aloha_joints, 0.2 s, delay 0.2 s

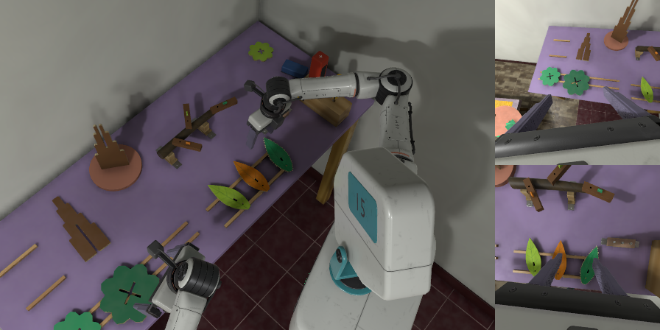R joints 99 74 -101 106 -93 80 -128, 462 -393 134, 17 -1 -99, -32 -95 -5, 76. L joints 109 47 -78 125 -95 97 -103, 451 170 315, 50 0 -87, 0 -100 1, 128. Torso joints 383. Base. Camera 136 371 1422, 21 -44 -87, -89 -46 2
[1.894, 0.825, -1.365, 2.175, -1.650, 1.691, -1.805, 1.00, 1.734, 1.289, -1.760, 1.851, -1.631, 1.388, -2.240, 0.59, 0.383, 0.000, 0.000, 0.000]

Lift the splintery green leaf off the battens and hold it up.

[1.895, 0.825, -1.365, 2.175, -1.650, 1.692, -1.805, 1.00, 1.609, 1.318, -1.815, 1.747, -1.614, 1.358, -2.239, 0.59, 0.383, 0.000, 0.000, 0.000]
